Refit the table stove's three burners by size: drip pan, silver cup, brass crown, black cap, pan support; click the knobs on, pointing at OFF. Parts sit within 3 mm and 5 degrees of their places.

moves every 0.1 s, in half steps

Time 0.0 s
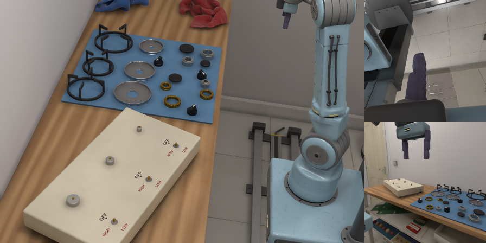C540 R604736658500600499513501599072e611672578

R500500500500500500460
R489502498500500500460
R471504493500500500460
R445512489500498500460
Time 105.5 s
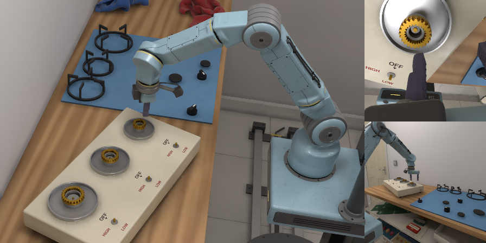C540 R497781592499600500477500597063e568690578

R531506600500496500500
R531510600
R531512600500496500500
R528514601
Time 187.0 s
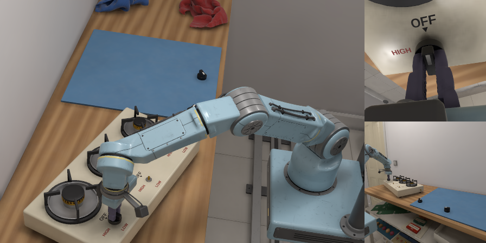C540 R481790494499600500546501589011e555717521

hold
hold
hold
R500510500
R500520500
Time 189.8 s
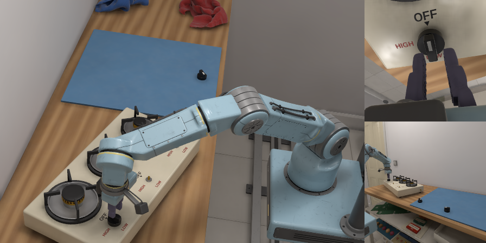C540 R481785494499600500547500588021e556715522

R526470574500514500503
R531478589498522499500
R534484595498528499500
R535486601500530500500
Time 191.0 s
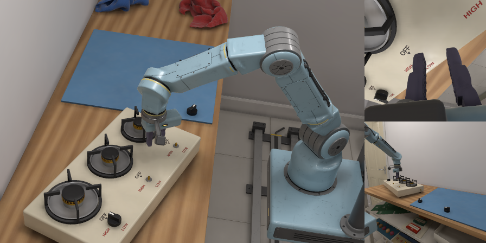C540 R503777554499600500592501540024e575687545

R533502593500536500500
R531502589498536499500
R531504589498536499500
R533506593500536500500
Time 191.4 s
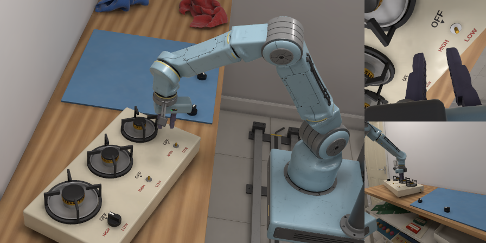C540 R510777574499600499599501513024e577684552

R533508593501534498500
R532508592500534500500
R532512594500536500500
R534514595500536500500
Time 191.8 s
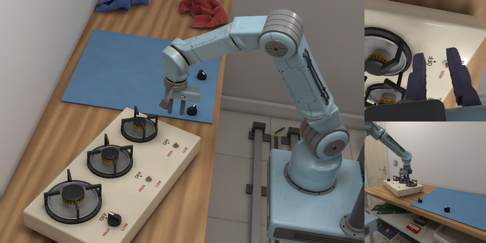C540 R517779595499600499599501486024e576683559

R534518595501534498500
R534522595500534500500
R534530595500532500500
R533536593500530500500
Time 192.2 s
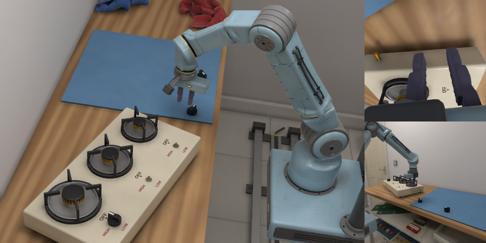C540 R525784615499600499593501462024e571685567

R531548589500530500500
R525558576500528500500
R518562557501522498500
R511554531
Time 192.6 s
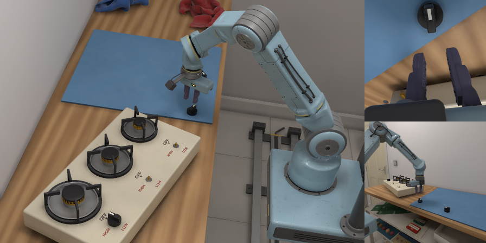C540 R531796631500600499583500444024e563692577

R505538510500504500500
R501516503
hold
hold
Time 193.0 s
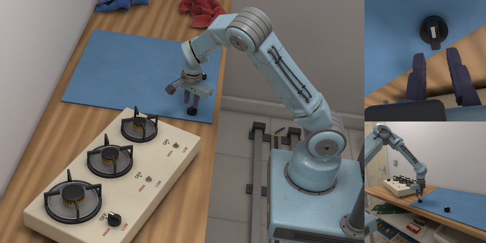C540 R531801633500600499582500443024e560695580

hold
hold
R507506507e496504502
R516514512500498500500e495506508
R514524511
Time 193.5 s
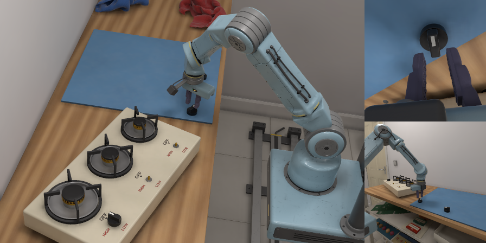C540 R533803635499600500582500443024e560696581

R506530506
R500528500
R500520500500500500492
R504510498
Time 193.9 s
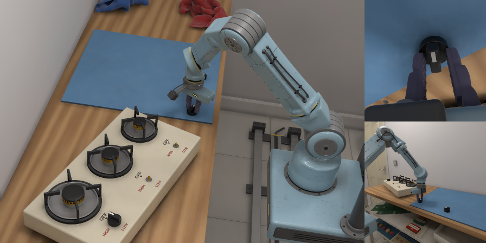C540 R534808635500600499582500443020e557698583

R507504497
R504500498502500501484
hold
hold
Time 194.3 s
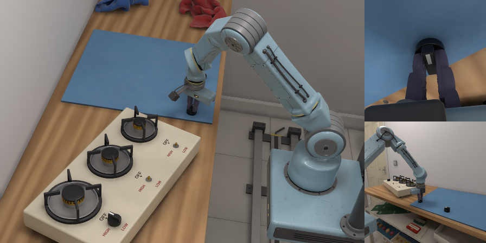C540 R535808634499600500582501443011e558698583

hold
hold
hold
R500498500
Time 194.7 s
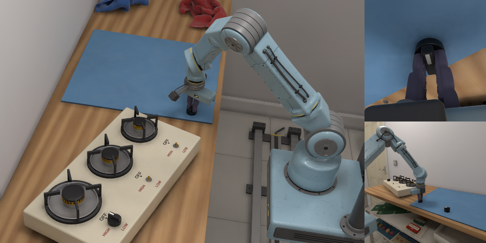C540 R534808634499600500582501443011e558698583

R500482500
R499462494500498500500
R494442480500490500500
R487432461500480500500
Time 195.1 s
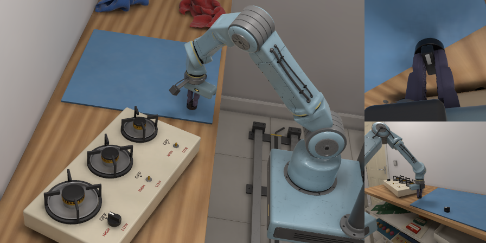C540 R534799632499600500585501448011e562694579

R483438444500472500500
R479448432500466500500
R477464428500464500500
R476472430500464500500
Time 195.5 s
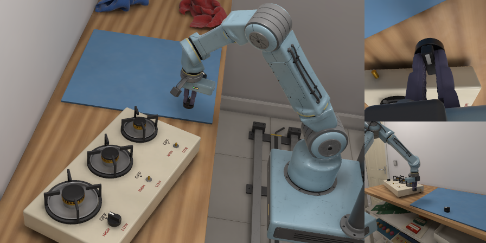C540 R529789617499600500596501471011e570686570

R478478431500464500500
R479482432500466500500
R478484434500466500500
R478486434500464500500
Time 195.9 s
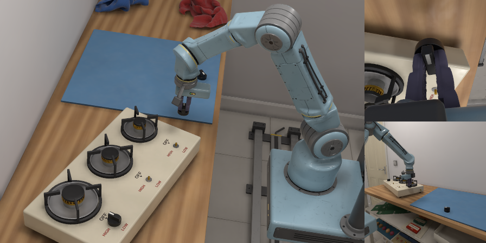C540 R524785603499600500600501497011e575683565

R480488435500464500500
R480490435500464500500
R479492437500466500500
R477492436500464500500
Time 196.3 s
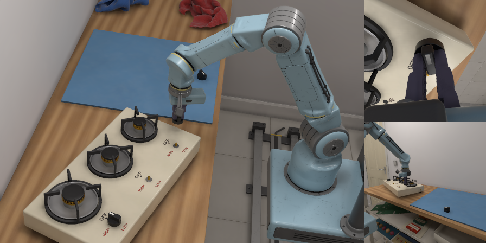C540 R520783589499600500597501523011e578682560

R479494437500464500500
R480494435500466500500
R480496435500466500500
R480496435500466500500
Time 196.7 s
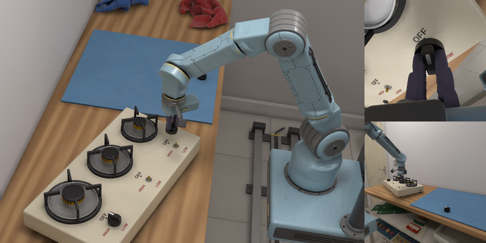C540 R515782575499600500588501548011e579682557

R478498434500464500500
R479498432500464500500
R479500429500464500500
R477500428500466500500
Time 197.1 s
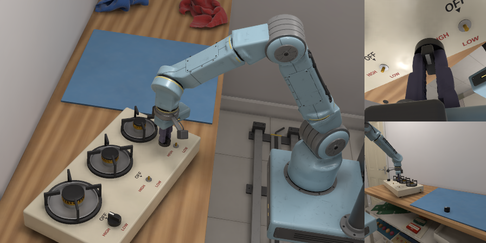C540 R510781560500600500571500570011e578683552

R476502426500466500500
R474502422499464502500
R474506419501466503500
R473508416502470501500
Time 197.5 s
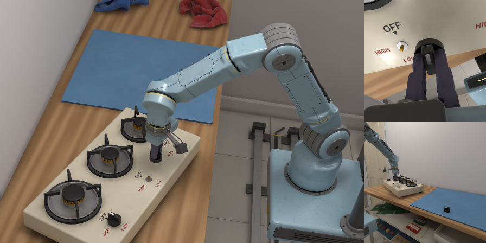C540 R504782542499600500551501586011e574686547

R477508428500480500500
R484508451498490499500
R493504477
hold
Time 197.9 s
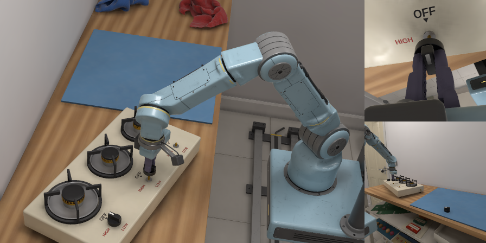C540 R502783533500600499544501590011e571690542

hold
R499500502
hold
hold
R500512500
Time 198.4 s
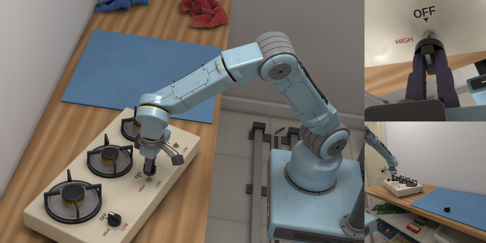C540 R502783533500600499545501589011e571690542

R500524500502502501500
R499530502
R500528500500502500500
R500524500
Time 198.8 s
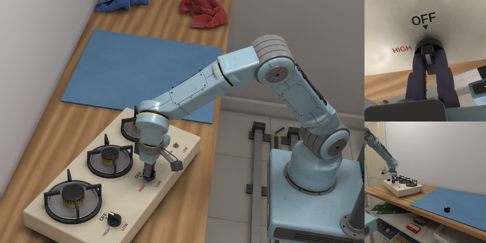C540 R501789533499600500546500589011e569692541

R500518500
hold
R500504500
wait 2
R500508500
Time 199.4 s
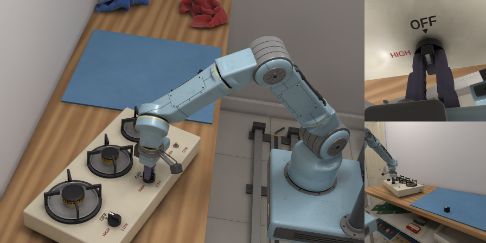C540 R501791533499600500546500589011e568693541

R500514500e496506491
R500520500
R500528500
R500530500
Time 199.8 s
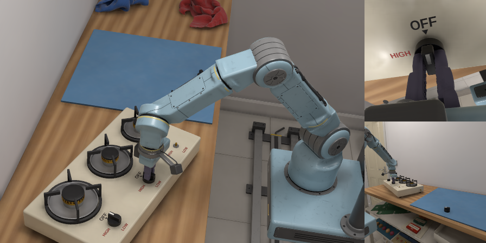C540 R501791533499600500546500589011e568693540

R500532500
hold
R500530500
R500522500
R500512500
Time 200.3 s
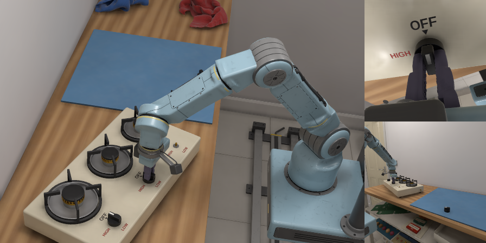C540 R501791533500600500546500589011e568693540

R500504500
R500498500
R500496500
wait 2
R500496500499500502510
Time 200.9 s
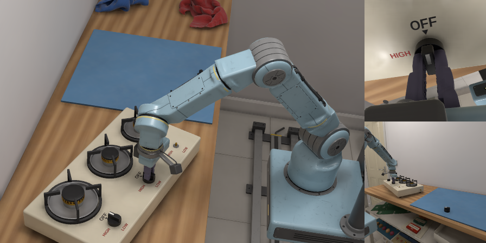C540 R501791533500600500546500589011e568693540

hold
hold
hold
R500498500
R498494496
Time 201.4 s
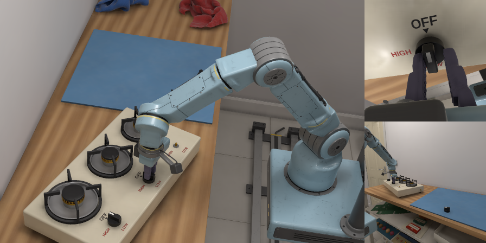C540 R501791533499600499546501589021e569693540

R498482496
R499470497
R505458510500496500500
R510444533500490500500
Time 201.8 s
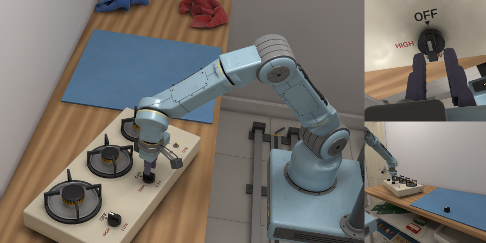C540 R501784533499600499545501589021e571690542

R518448561500480500503
R523466583500470500500
R527486591502464501500
R526494593502462501500
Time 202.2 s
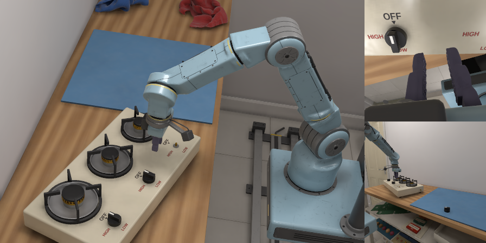C540 R506777550499600499526501597024e577684552

R527500588501464498500
R523506583501464498500
R522508581500464500500
R522508581502464501500
